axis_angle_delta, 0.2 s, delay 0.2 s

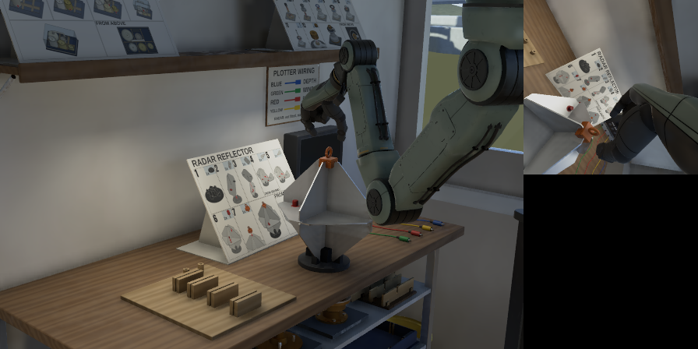R 158 -614 359, -37 -34 -86, 65 -76 3, 40, tips 19 15 148, 19 96 150, 8 53 89, -13 48 79. Base. Camera 745 990 651, -25 -94 -23, -97 25 2

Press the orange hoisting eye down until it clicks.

position: 0.0 0.0 3.0; gripper: 4.0; thumb: 0.0 0.0 0.0; index: 0.0 0.0 0.0; middle: 0.0 0.0 0.0; ring: 0.0 0.1 -0.1
base: 0.0 0.0 0.0
